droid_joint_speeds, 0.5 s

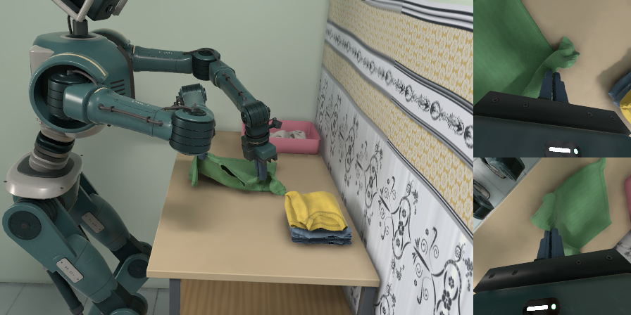R joints 84 30 -91 124 -108 69 -53, 357 11 112, 16 36 -92, 48 79 39, 2. L joints 91 -1 -108 67 82 -83 -81, 533 -3 59, 19 24 -95, 50 -86 -11, 4. Torso joints 342. Base. Camera 340 -1358 646, 8 93 -37, 100 -6 6

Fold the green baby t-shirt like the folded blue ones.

[0.02, -0.05, -0.03, 0.10, -0.11, 0.09, 0.17, 1.00, -0.13, 0.00, 0.06, -0.06, 0.09, -0.04, -0.02, 0.94, 0.005, 0.000, 0.000, 0.000]
